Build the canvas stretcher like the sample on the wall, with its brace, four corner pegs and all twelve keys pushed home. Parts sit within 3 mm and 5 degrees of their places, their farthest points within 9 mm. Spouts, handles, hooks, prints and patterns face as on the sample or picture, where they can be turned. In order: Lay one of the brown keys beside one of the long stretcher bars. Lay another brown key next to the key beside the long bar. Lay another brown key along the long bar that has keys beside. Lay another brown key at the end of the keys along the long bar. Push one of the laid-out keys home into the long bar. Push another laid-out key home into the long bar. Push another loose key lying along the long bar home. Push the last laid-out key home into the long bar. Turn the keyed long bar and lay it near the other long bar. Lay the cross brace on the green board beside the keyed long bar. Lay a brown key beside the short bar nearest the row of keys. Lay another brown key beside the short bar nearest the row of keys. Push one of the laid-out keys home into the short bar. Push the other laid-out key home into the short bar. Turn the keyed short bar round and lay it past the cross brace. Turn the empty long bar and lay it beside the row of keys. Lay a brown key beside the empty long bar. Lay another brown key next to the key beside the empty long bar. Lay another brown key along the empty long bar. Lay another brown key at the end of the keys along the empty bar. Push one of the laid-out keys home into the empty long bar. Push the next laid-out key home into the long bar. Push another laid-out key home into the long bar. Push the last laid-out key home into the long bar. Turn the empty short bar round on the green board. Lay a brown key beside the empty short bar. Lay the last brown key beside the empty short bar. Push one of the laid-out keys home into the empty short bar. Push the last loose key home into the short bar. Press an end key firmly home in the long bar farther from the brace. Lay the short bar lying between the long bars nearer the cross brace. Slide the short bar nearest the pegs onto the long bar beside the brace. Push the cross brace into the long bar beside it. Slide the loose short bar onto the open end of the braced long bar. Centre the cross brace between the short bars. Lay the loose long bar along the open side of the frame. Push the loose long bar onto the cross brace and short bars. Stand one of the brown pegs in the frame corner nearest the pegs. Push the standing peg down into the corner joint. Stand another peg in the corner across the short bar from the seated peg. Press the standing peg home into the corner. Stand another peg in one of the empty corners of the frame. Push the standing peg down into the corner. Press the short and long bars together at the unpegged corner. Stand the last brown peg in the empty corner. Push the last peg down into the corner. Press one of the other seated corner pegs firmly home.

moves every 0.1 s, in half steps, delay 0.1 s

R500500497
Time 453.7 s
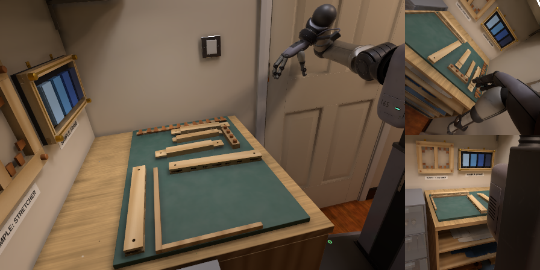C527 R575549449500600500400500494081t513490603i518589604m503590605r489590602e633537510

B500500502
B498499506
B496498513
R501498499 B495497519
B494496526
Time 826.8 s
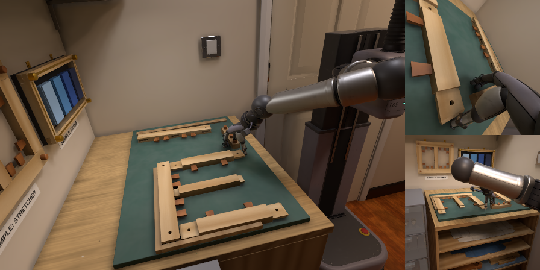C527 R522604420500600500431500572071t511497605i520582606m506579604r492534555e599536369

R490534495493530493500t505538497i498481501m499482499
R489534494493530493500t508538495i498480500m499483498r500500498
R486536494493532493500t510531495i497482499m499493499r500500498
R485536492493534493500t513516498i497487499m499499500r500500498
R485536489495534491500t514499501i498494500m499504501r500500498
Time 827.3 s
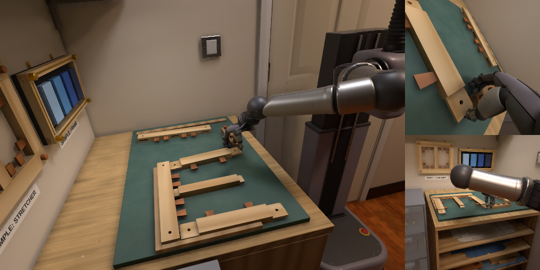C527 R520604421498600499447500585030t497525602i521572606m506564604r492534551e597544368

R485534489493534490500t517480502i499499500m499508501r500500505
R486534491493526490500t521472501i498508500m499517501r500500506
Rt525476500i498509500m500518501r500500506
Rt529486500i497509501m500518501r500500504
Rt531494500i497509500m500515500r500501503
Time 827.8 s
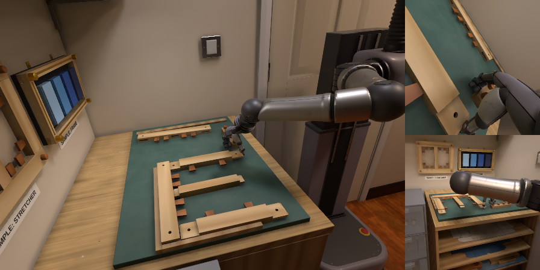C527 R519604419499600500460500592069t499493601i521575605m505575604r492533556e596548367

Rt531500501m500512501
Rt527505501i497508499
Rt524508501i497508499
Rt521510501i497508499m500501501
Rt520510500m500500501r500501500
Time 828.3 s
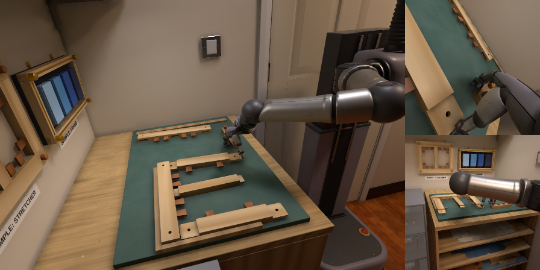C527 R519604419499600500460499592079t509491603i519580605m505585604r492534557e596548367

Rt519510500i501497500m499500502r500501500
Rt517510500i502494500m499499502
R487532501487510498500t515510501i502495501
R486532499487514498500i502497501m498498503r499501501
R483532499487520498500t513509501i501497501m498498503
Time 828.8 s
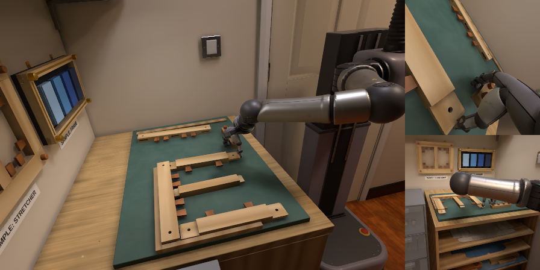C527 R519604419501600501461499592071t509498603i519581605m506583604r492533555e595548368

R483532499487524498500m498497503
R483534496489522497500t516507500i502498500m497498503
R486534496t515506500m497498503
Rt518504501m497497503
R488534495488508495500t518502501
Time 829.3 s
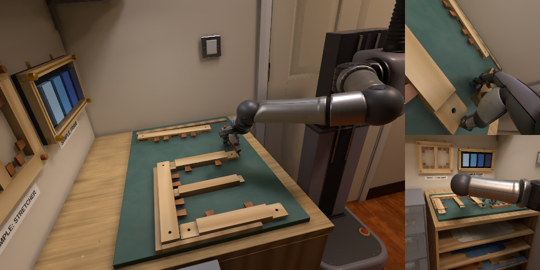C527 R518604420500600501470499596062t503505603i520577605m506581604r491534556e594550368

Rt519501502i501501500m497496503
Rt519500502r501500500
Rt520500502i500502500m498495503
Rt520500502
R492506500500500500500t521501502i500503501m498495504
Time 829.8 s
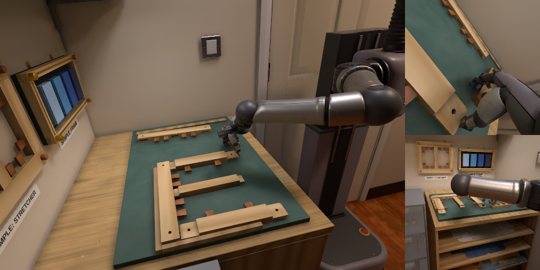C527 R518604420500600501472499596063t502503603i520576605m505581605r492534556e593550368

Rt521501502m498494504r500499500
Rt521502501i500502500
Rt521502501i500499499
Rt522502501m499497500
Rm499498500
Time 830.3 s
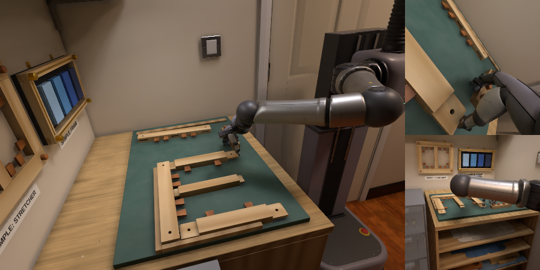C527 R518603421499600503470497595064t504502604i520579606m505577607r492533556e595550368

R489518491492508497500t513501501i500498500m500499498
R485534487483514496500t509506501i499496500r500500499
R482544484479516495500t508518501i499490501m500493499r500500498
R484542485480514496500t510525499i499488500m501488500r500500497
Rt513495501i500500501m501497501r500500501
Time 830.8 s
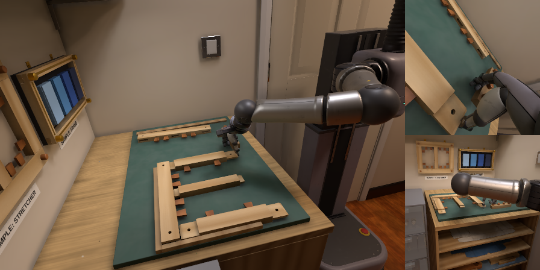C527 R517604420500600498475501597054t501511604i520576605m504579604r492533555e591549369

Rt516485501m501498502
Rt518480501i500502501m501499502
Rt521488500r499501501
Rt523493500m502496502
R486544488t524498500m502495502
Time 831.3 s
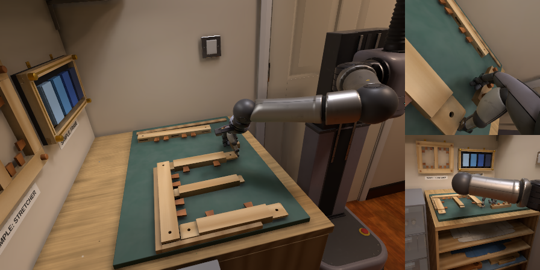C527 R517604420499600498476502597068t502498603i520578605m505580604r492534557e591550369

Rt526500500m502494502r500500499
Rt527502500i500498500
Rt526503500m501493503
Rt525504500i499498500m501492503
Rt523504499r500499499
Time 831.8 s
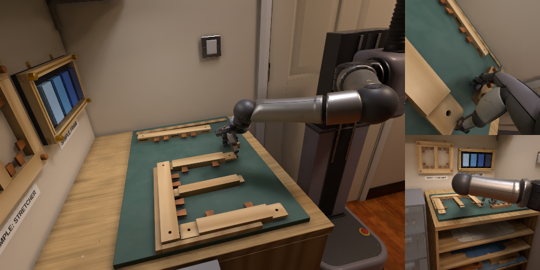C527 R517604420500600499476501597068t509498604i520578605m505580604r491534556e591550369

Rt522505499i499498500m501492503
R485544487485504495500i499498501m501491504
Rt521504500i499498501r501500500
hold
Rm502491504
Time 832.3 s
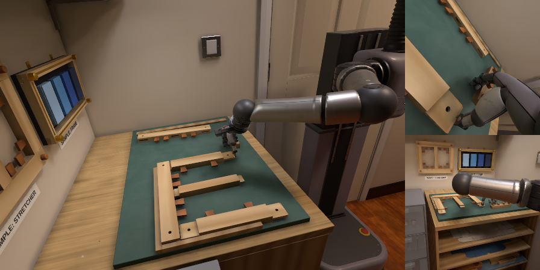C527 R517604420500600499476501597064t512501604i520577605m505579605r492534555e591550369

R484544485485510495500
R478544485485518495500m502490504r499500500
R475544485483526496500m502490503
R489508497501500499500
R492508497501494499500t521502498m502490503
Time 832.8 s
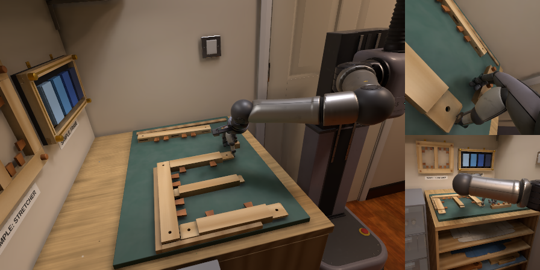C527 R517604420500600499482501598062t512503605i520575606m505578605r492534555e590551370

R490508495m501490503
Ri500501499
Rm501494501
Rm500495500
R489512491t518501499m500496499
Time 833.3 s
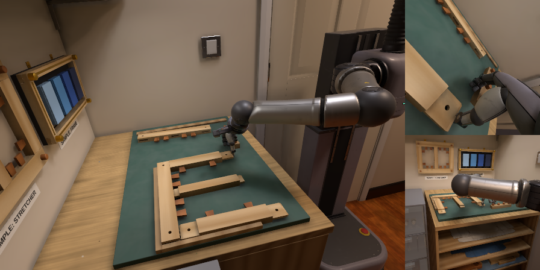C527 R517603421501600502478498598060t514503604i519576605m506574608r491534555e591551369

R489512488
R489510485m500497499
R489510485
R489510485t518501499
Rm499496500
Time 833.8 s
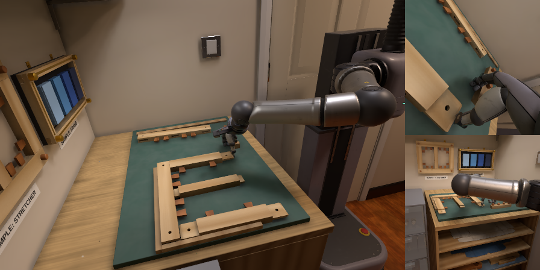C527 R517604420501600502478499598061t514502604i520576605m506576606r491534555e592551369

Rt517501499
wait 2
R489508488t517499500m500496500
R488508487
hold
R489508488497504500500t517497499m500499500
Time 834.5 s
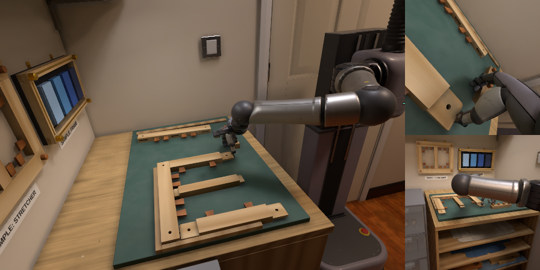C527 R517604419501600501478500598058t513505605i520576605m505574605r491534555e592550369

Rt517496499
Rt516496499m499500500
Rm500499500
Rt516497499
Rm500499501
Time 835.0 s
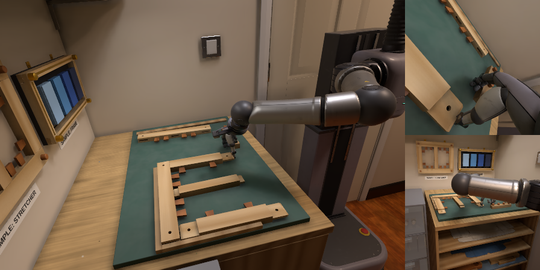C527 R517604419501600500478500598062t511501605i520576605m505576605r491534555e592550369

R493508495
R499508496t516499499m500500501
R502496496
R502476496m500500501
R500460482497498500500t514500499
R499450457497488503500
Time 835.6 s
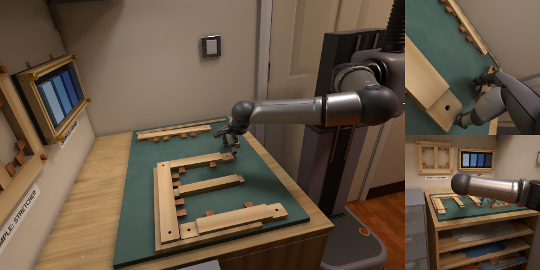C527 R517602418502600500478500598062t513502604i520576605m505576606r491534555e593548368

R499458428496476501500t503506501i500493501m500495500e536482489
R501474400496468501500t500507501
R502488383494462500500t499506500m500495499
R509494379496458498500i500497500m500496500
R511496384494456500500t498502500m500497500
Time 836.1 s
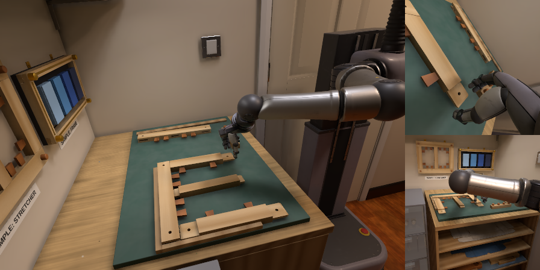C527 R517597402502600498460503592048t514509605i519570606m505571605r491534555e602545366

R509498400494460500500t500518498i500490499m500490499r500500499e537492493
R505508422497468500500t500506499i500497499m500497499r501500500
R504518448497480500500t500497500i500501500m500501500r500500501
R503522470r500500501
hold
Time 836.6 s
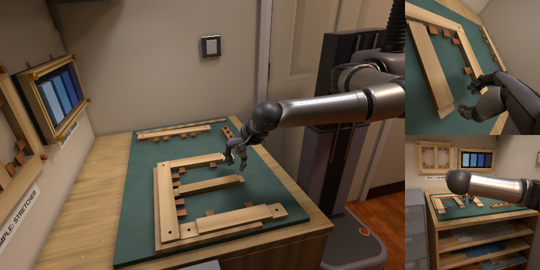C527 R518598384503600496440505580039t513515604i520566605m505566605r492534555e608545365

hold
hold
R501500501
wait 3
R503498503
hold
hold
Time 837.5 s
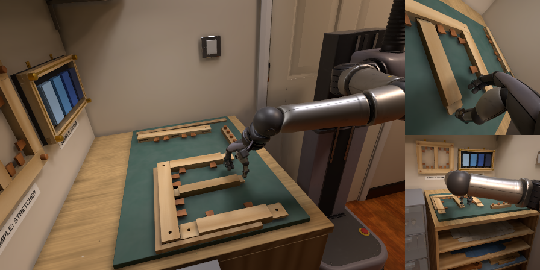C527 R519600383503600495439505579044t513511604i520567606m505567605r491534556e608545365

hold
R506506503504496502500t500501500
R508512506507490505500
R510520505507490505500
R507524505t500501500i500499500
R503518500501506501500m500499500
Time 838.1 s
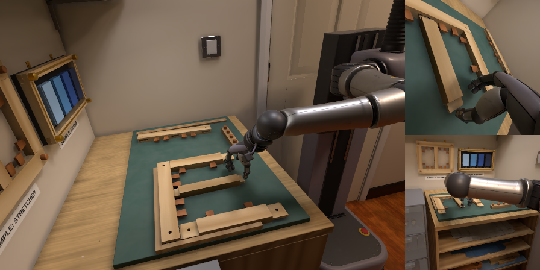C527 R519602384501600498436502577043t513512604i520567606m505567605r491534556e610547364

R497510500501516501500m500499500
R496502498501524501500t500506500i500497500m500497500r500500499
R494502500500528500500t501514498i500494499m500494499r500500498
Rt501500500i501500500m500499500r501500500
Ri500501500r500500501
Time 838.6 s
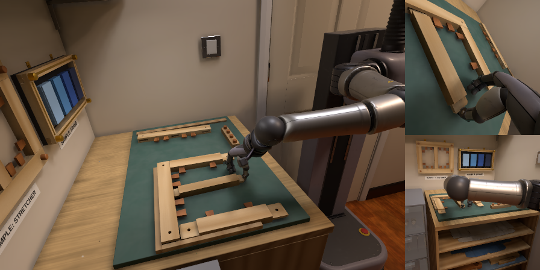C527 R519604384500600499446501584034t509517604i520564605m505563605r492534554e608550364

R497500500500506500500t505495501
Rt506497500i500503500
Rt506499500
Rt507500500
Rt507502501m500502501
